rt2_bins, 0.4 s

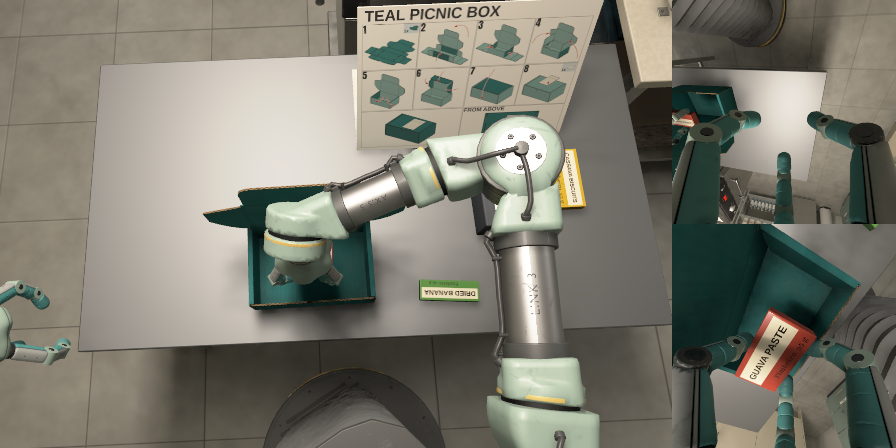R 439 -163 142, -1 0 -100, -84 54 1, 59, tips 0 -46 146, 27 19 145, -27 19 145. L 535 206 288, 0 -21 -98, 0 98 -21, 60, tips 0 38 147, 33 -19 147, -33 -19 147. Base. Camera 278 -121 1016, 22 -14 -97, -54 -84 0

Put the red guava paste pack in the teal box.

0 128 127 124 128 128 130 175 128 128 128 128 127 128 128 128 128 128 128 128 128 128 128 146 128 128 128 128 128 128 128 128 128 128 128 128
